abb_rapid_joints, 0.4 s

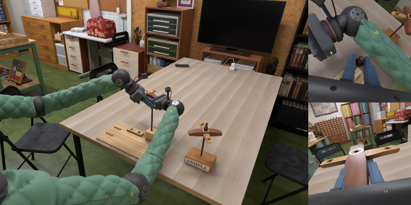R joints 48 0 -21 60 -80 70 -74, 980 126 181, 3 100 -2, 100 -3 0, 30. L joints 55 29 -51 105 -127 70 14, 859 -11 223, 49 -53 -69, -71 -70 3, 17. Torso joints 625. Base. Camera 112 -639 764, 68 56 -47, 65 -76 3
T_ROB_R: MoveAbsJ [48.1,0.3,-21.4,59.8,-79.9,70.4,-74.2], vmax, fine, tool0;
T_ROB_R: g_MoveTo 29.7;
T_ROB_L: MoveAbsJ [55.2,28.6,-50.5,105.1,-126.6,69.7,14.1], vmax, fine, tool0;
T_ROB_L: g_MoveTo 16.7;
Set_torso [625.0];
Set_base [0.0,0.0,0.0];

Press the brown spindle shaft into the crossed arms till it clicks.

T_ROB_R: g_MoveTo 0.0;
T_ROB_L: MoveAbsJ [60.4,28.5,-48.4,105.4,-122.7,74.6,15.3], vmax, fine, tool0;
T_ROB_L: g_MoveTo 0.0;
